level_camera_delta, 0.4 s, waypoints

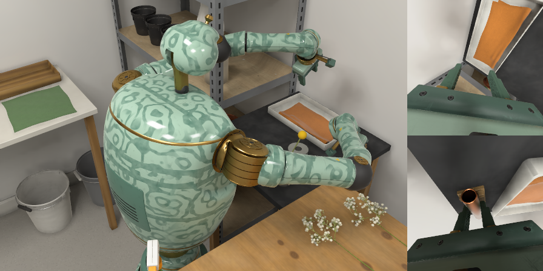R 527 1013 1236, 44 77 46, -72 0 70, 23. L 366 808 1401, 23 85 47, -67 49 -57, 60. Base. Camera 1044, -2 61 79, 100 2 0

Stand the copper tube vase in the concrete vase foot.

R453439434491516532477 L499499500 B500500500
